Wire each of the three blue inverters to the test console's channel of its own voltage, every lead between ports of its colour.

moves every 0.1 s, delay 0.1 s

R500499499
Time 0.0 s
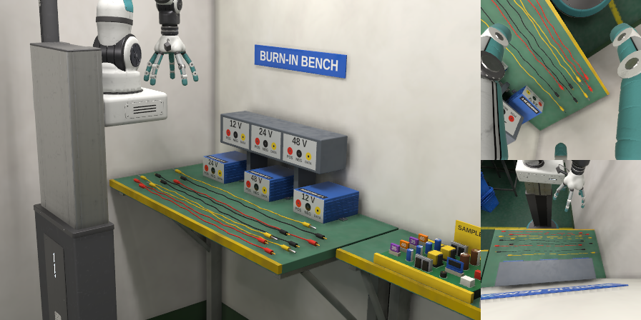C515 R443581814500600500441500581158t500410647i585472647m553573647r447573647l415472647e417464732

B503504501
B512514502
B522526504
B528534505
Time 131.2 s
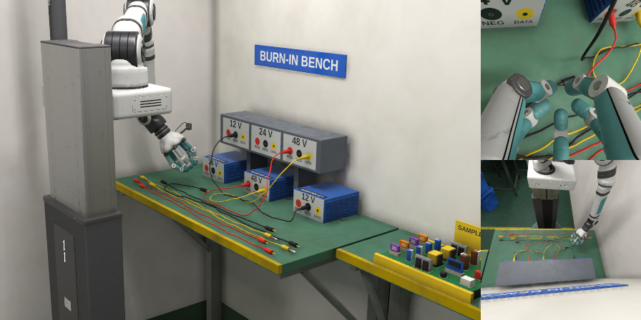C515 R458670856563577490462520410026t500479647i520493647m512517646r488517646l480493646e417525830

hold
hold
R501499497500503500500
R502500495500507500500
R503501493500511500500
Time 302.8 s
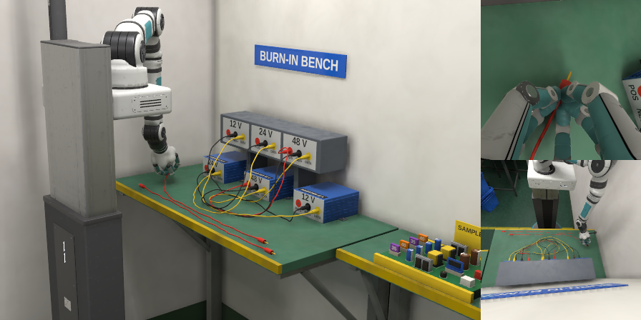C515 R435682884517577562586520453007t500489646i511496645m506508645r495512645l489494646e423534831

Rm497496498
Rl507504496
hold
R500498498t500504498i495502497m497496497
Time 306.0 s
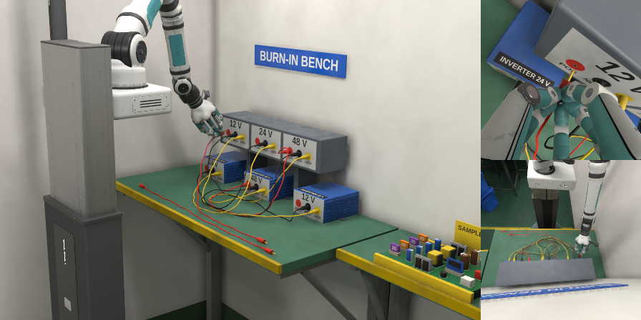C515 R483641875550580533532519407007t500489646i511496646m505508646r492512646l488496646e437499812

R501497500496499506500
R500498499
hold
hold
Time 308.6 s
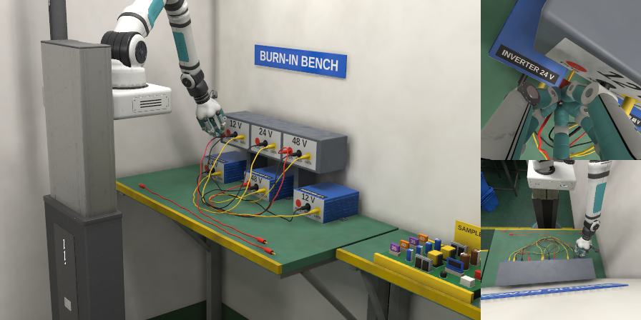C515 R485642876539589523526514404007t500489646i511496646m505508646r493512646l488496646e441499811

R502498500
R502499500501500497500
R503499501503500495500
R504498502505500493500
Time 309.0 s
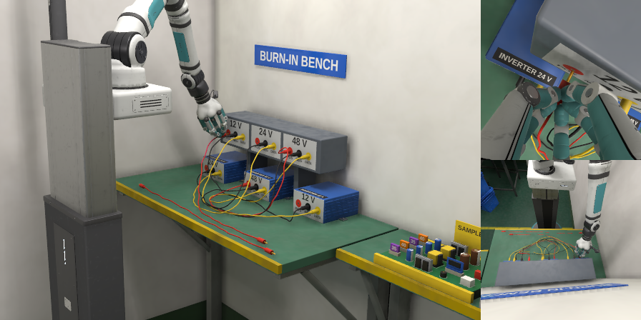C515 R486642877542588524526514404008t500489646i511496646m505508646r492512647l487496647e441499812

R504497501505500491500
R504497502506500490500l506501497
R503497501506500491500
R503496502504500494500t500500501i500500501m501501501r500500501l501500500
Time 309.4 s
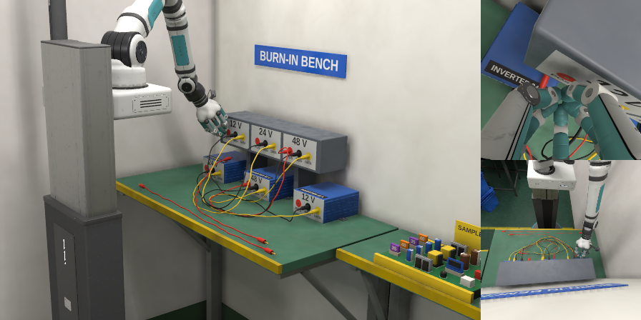C515 R488641878552579531528518406007t500489646i511496646m505508645r492511646l489497646e439501813

R504496502t500501500i500501500m501500500r501499500
R505496502t500503499i496501498m498497499r503496498l504501498
R505496502t500500499i499500500m500500501r502498500l501500500
R505496502l501500500
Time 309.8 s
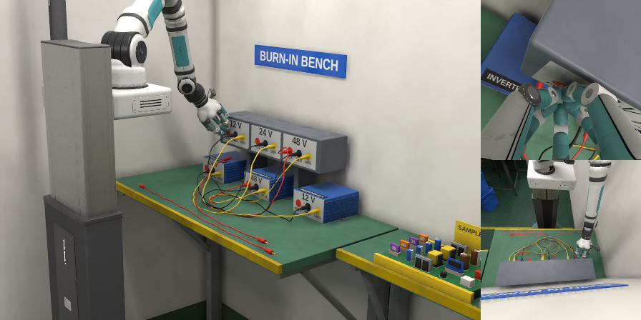C515 R490640879555577532528519406007t500489647i510497646m505509646r492510647l489497646e439501814

R505496503i501499501m501500500
R505497502
hold
Ri506497504
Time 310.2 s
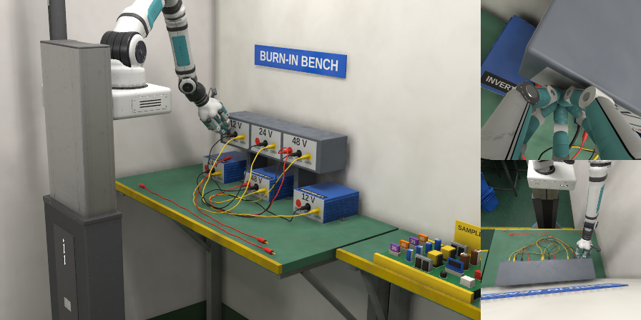C515 R491639880555577532528519406010t500488646i506499644m507512648r492510648l488496647e439501814

Rt500501500i507496504
Rt500499500i511495504m501499499r500501499l499500499
R501499500t500496500i516493504m503502499r498503499l496499500
R501499499t500492500i522491504m505505499r495506499l493498500
R500499499t500493500i524490504r495506500l493498500
R499498498i526490505
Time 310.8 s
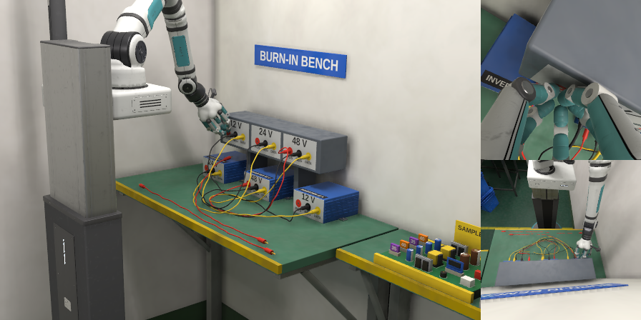C515 R490639880555577532528519406019t500482647i508498642m510514647r490514646l484495647e439501814

R499497498i526490507
R498497497i525490507
R495497495i523491507
R491497492i521492506
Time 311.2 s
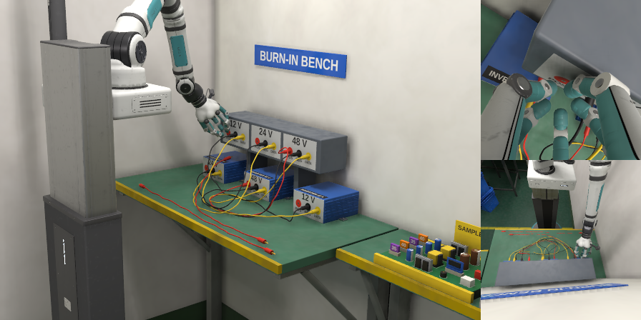C515 R488639878555577533528519406026t500479647i521493645m512517647r487517647l480494647e438501813

R488498490i515494505
R487499489i507498503
R491499492i490504499
Ri483507497
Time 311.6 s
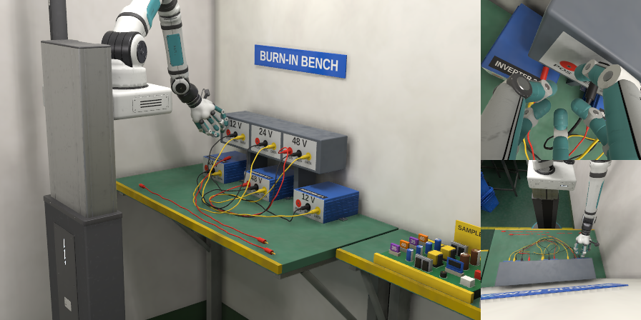C515 R483639875555577533528519406026t500479647i538486651m512517647r487517647l480494647e436499813

Ri484506496
hold
R499501498
R495507498501501499500
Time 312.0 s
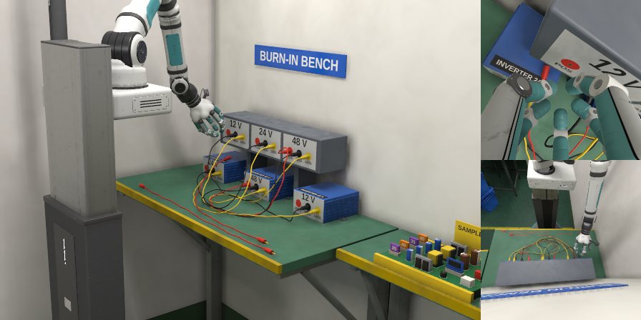C515 R483639875555577532528519406026t500479647i521493647m512517647r487517647l480494647e435498813

R491515498502501497500
R491526497503501496500
R494534497504501494500
R498540497504500493500
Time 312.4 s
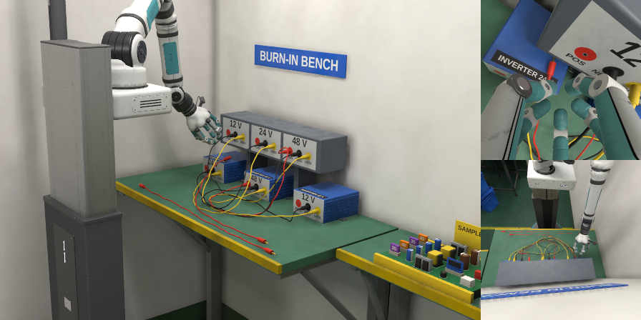C515 R480648874559573534528521406026t500479647i520493647m512517647r487517647l480494647e434505817

R502542496504498493500
R506539497504498495500
R507532498503499497500
R505523498
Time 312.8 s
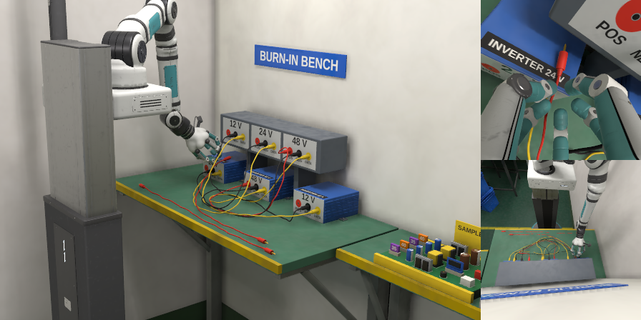C515 R481666874565566539531523408026t500479647i520493647m512517647r487517647l480494647e435523826

R503515499501499499500t500502500i499501500m499498500r502498500l502500500
R501508499t500505500i495502500m497496500r504495500l505501500
R499502498t500505500i492503500m497496500
Rt500505500i495502500m497496500r504495500l505502500
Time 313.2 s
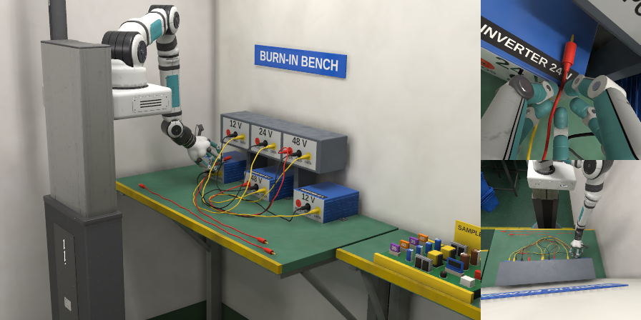C515 R483672874566564540532524408020t500482647i518494647m511515647r489514647l483494647e436532828

R499499498t500505500i495502500m496495500r503495500l505502500
R499499498t500502499i498500499m499499499r501498499l501501499
R499500498t500504498i493502497m496495497r504494496l506502497
Rt500502500i498501500m499498500r501498499l502501500
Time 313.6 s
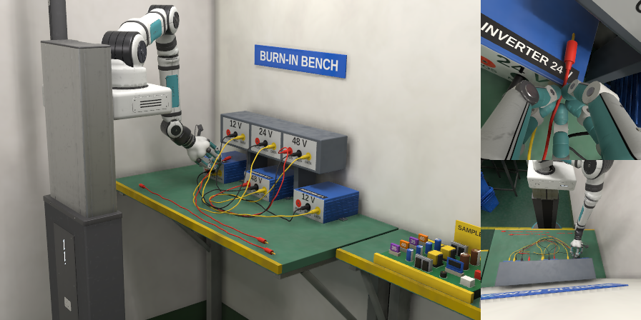C515 R482672873565564540532524408011t500487646i513496647m508511646r492511647l487495647e436532829

R499499498t500501500i497501499m498498499r502497499l503501499
Rt500504498i493502496m496494496r505493496l507503496
R499499499t500505497i492503495m495493495r506492495l508503495
hold
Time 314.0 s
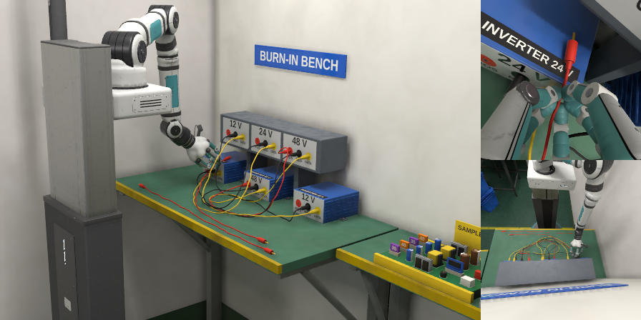C515 R482672873565564540532524408006t500489646i511496646m507508646r494509646l489495646e436532829

hold
R500498498
R499497498
R499495498
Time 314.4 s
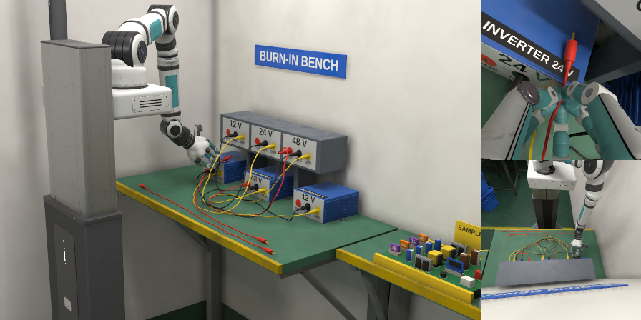C515 R482672873565564540532524408005t500489646i511496646m507508645r494508646l489495645e436532829

R499493498
R499489498
R498487497
R499491497
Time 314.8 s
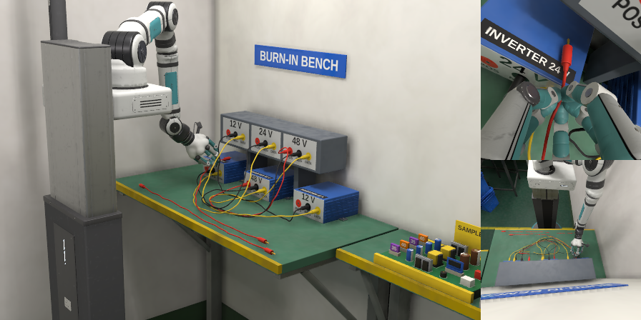C515 R481669873565564540532524408004t500489645i510496646m506508645r494508646l490495645e435529828

Rl506504497
R500499499
hold
R499498498
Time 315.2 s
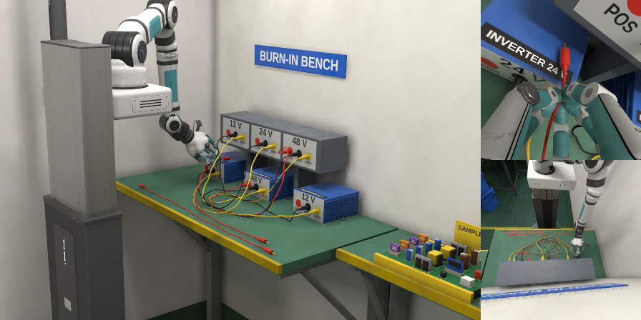C515 R481667873565564540532524408004t500490645i510496646m506508645r495508646l490495646e435527828

R493494495498500502500
R486488492497499505500
R478484491496498507500
R471483491496497507500
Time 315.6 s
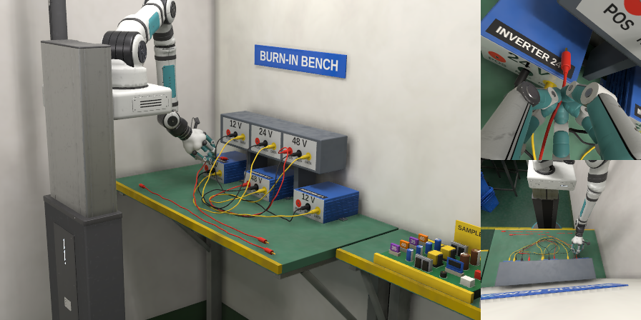C515 R477664871562569538532523408004t500490645i510496646m506508645r495508646l490495646e434523827

R467485494496495506500
R466488498496492505500m496495497
R467492502498491503500
R466495506499490502500
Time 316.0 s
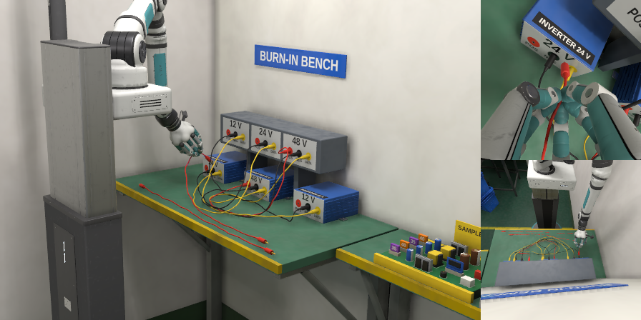C515 R462659869552576540539520410005t500490645i510496646m506508645r494508646l489496646e427512823

R466499510499488501500
R468503513499488501500
R471507516500488500500
R472510518501488500500
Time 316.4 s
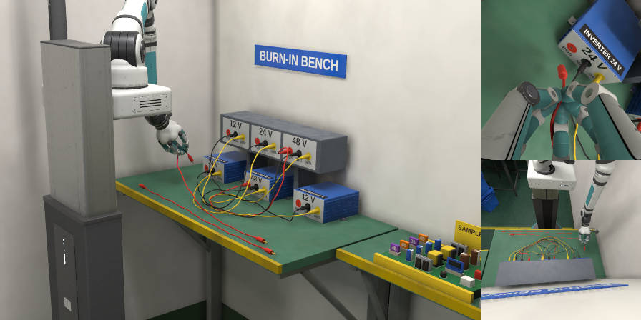C515 R447660875544577547554519418005t500490645i510496646m506508646r494508646l489496646e419511824

R474515518501488501500
R477519515500489501500
R481524512500490500500
R484529508500491500500
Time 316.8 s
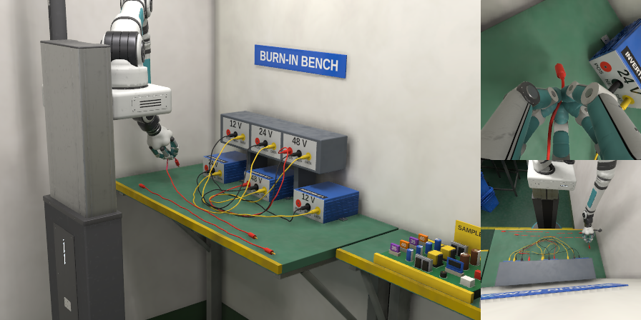C515 R436667883535577554567520428005t500490645i510496646m506508646r494508646l489496646e415518827

R489532501500492500500
R493532496501494500500
R496527494501496501500
R498519494500497501500
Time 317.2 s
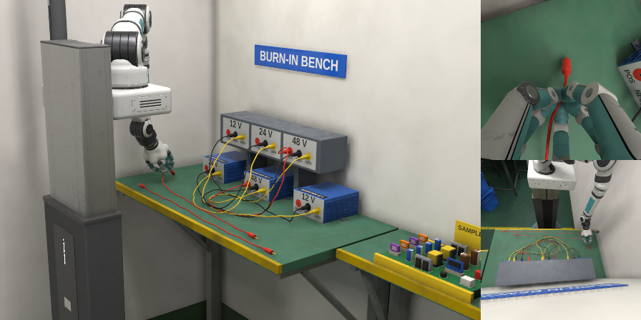C515 R431682884529577557574519436005t500490645i510496646m506508646r494508646l489496646e413532831

R500509496t500500499i497501498m498498498r502497497l503502497
Rt500494501i504499500m502504500r497503500l497500500
R500497498t500490502i508498501m505508501r494508501l492498501
R500495498t500491501i508498501m505508501r494508501l491498501
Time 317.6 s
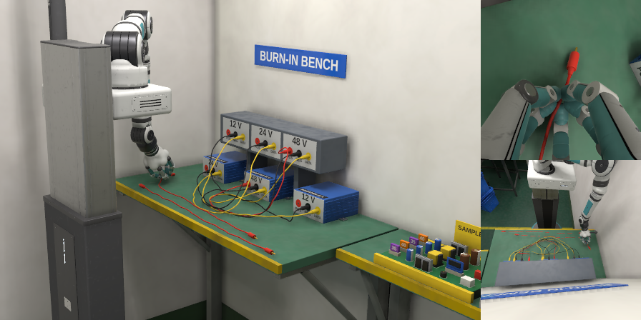C515 R431686883528577558575520437010t500487646i513496646m507510645r493510646l487495646e414537832

R500493499m504506501
R500490499t500498500l497499500
R500486498500499500500l499500500
R499482498500497500500
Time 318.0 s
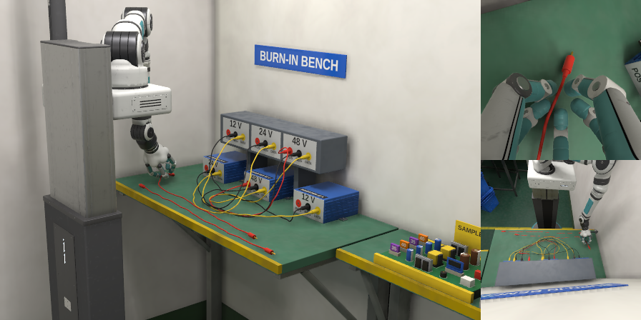C515 R431683883528577558575520437026t500479646i519494647m512517646r488517647l480493647e414534832

R498480497501494500500
R496481495501490500500
R496486495500488500500
R496490496500489500500
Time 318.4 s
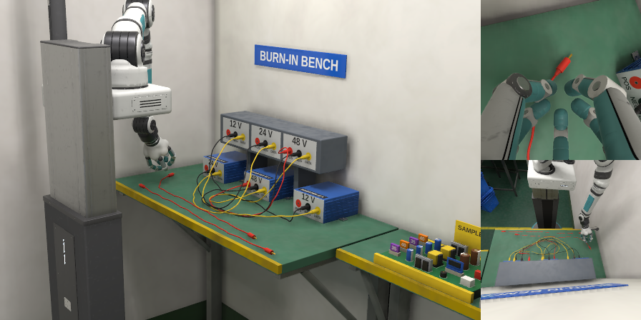C515 R429675882521577561582520447026t500479647i520494647m512517647r487517647l480493647e416526830

R497493496500491500500
R497495497500494500500
R498497498500497500500
hold
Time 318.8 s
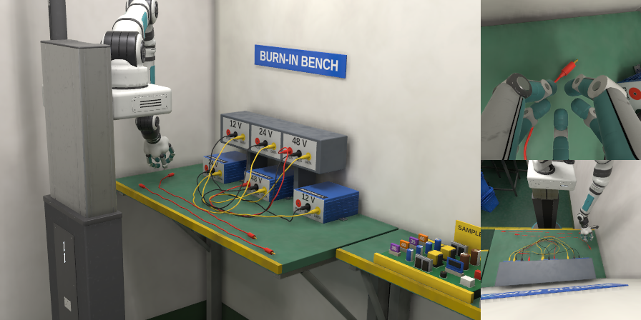C515 R428672881514577563588520457026t500479647i520494647m512517647r487517647l480493647e419523829

hold
R502500504500503500500
R504502509500506500500
R505504515500509500500
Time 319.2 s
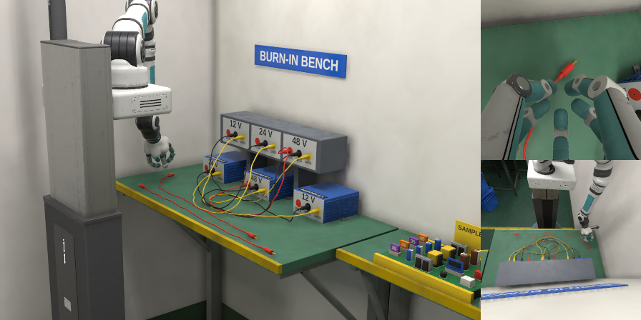C515 R429673882515577562587520454026t500479647i520494647m512517647r487517647l480494647e419523829

R506506519501511500500
R507513522500513500500
R508519523500514500500
R505523517500510500500
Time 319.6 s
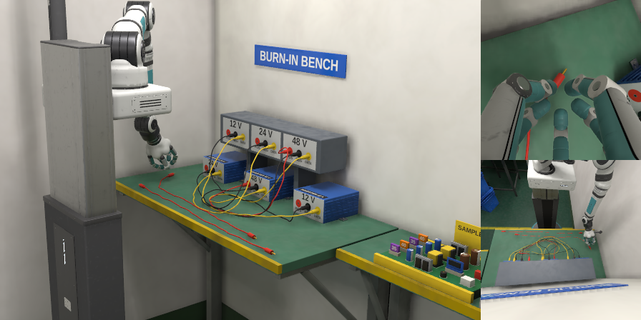C515 R432678892526577558577520439026t500479647i520494647m512517647r487517647l480494647e416529831

R503523510500506500500
R502518504501504500500
R501513500t500502500i498501500m499499500r501498500l502500500
R500507498t500505500i495502500m497496500r503495500l505502500
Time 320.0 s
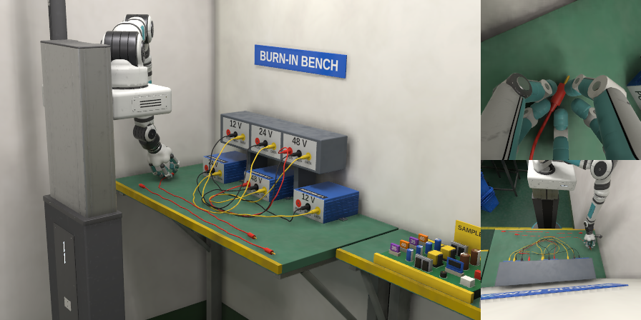C515 R433687896531577556571520433026t500479647i520494647m512517647r487517647l480494647e414540833

R499502498t500505500r502496500
R499501498t500505500i494502500m497496500r502496501l503502501
R500502498t500505500i494502500m497496500r499500501l499501501
R500502498t500505500m497496500r498500500l498501500
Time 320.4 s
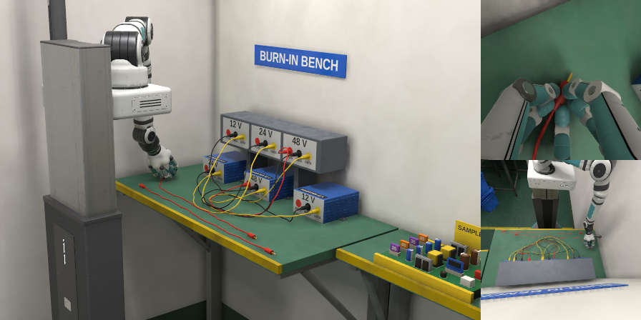C515 R433689895531577556571520433015t500485647i514496647m509513647r493513647l486494646e414542833

R500501498t500502498i496501497m498497497r500496498l502503498
R500498498t500503497i494502495m496495495r502493496l506504497
R500493498t500501498i498500497m499498497r500496498l503503499
R500488499t500503499i496501498m497496498r502494498l505504498
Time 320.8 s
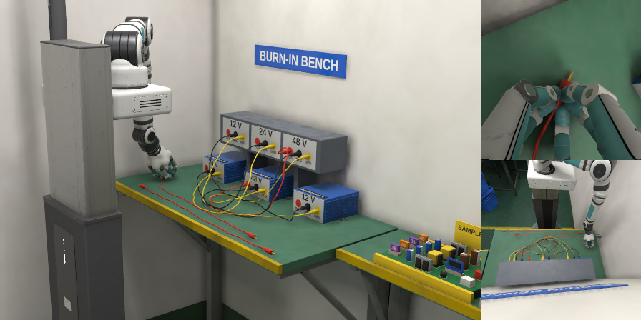C515 R433689895531577556571520433009t500488645i510497645m507510645r494512645l488494645e414542833

R500484499t500504498i495502497m497496498r503493497l506504497
R500483498
R500483499
R500489498
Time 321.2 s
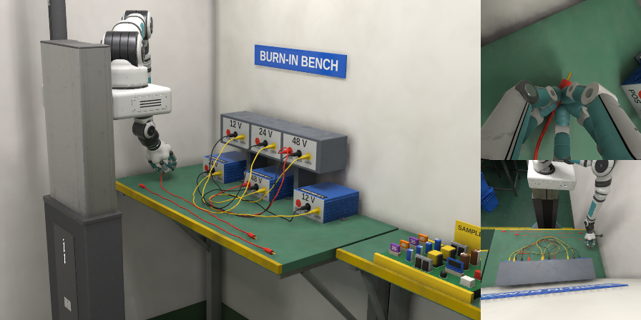C515 R433682895531577556571520433008t500488645i510497645m507509645r494511646l488494646e414537832

hold
hold
hold
R507496505501500499500t500504498i494502497m496495497r503492496l507504496
R514492512t500505497i493502496m495494496r504491495l508505495
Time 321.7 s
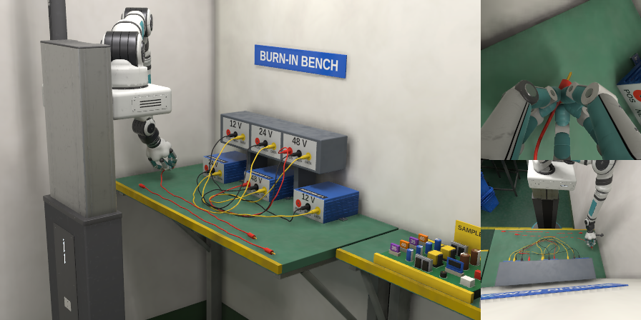C515 R433681895531577556571520433008t500489645i510497645m507509645r494511646l488494646e414534832

R517489514502501498500i492502496
R518486513503502498500m495494496l508505495
R518483510504503498500
R518481508504504498500
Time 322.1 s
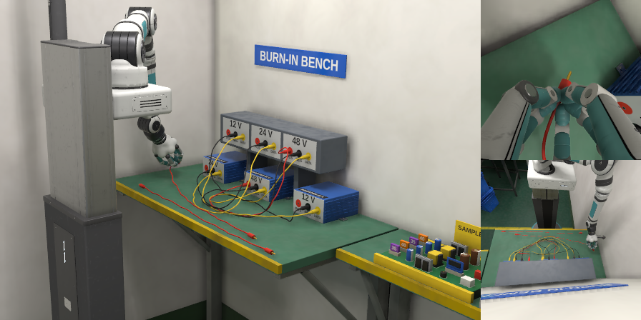C515 R440677901534574558571520432007t500489645i509497645m507509645r495511645l489494645e418533832

R515482504504504498500
R512484501503504498500
R507490499
R502496498501501499500
